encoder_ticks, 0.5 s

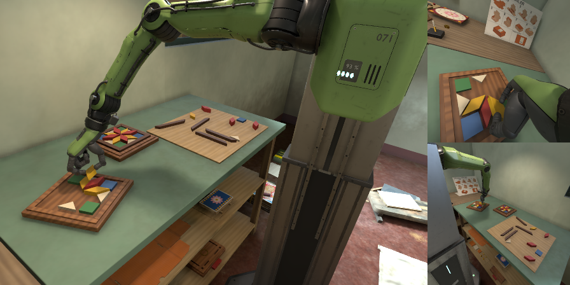R joints -62 85 70 12 117, 253 -634 64, -7 21 -98, 85 -51 -16, 13, tips 18 27 107, 18 65 108, 6 45 65, -10 42 58. Torso joints 817. Base. Camera 727 -17 572, -80 -37 -47, -45 89 9
1345,3015,2840,2188,3383,13,18,27,107,18,65,108,6,45,65,-10,42,58,817,0,0,2048

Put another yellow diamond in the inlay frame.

1346,3012,2839,2189,3380,0,17,29,105,18,61,106,6,45,65,-10,41,58,817,0,0,2143
